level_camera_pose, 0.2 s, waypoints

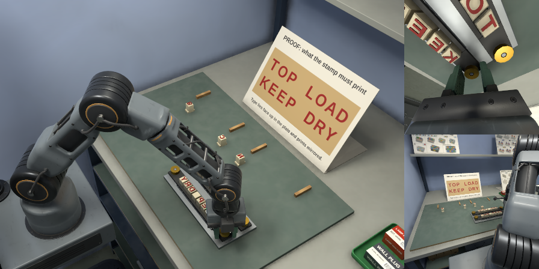R 56 1016 712, 1 100 1, 100 -1 7, 34. Base. Camera 1070, 0 69 73, 100 0 0
R514754428501600501600499507034 B500500500

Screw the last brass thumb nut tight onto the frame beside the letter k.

R514754428500600501599499511014
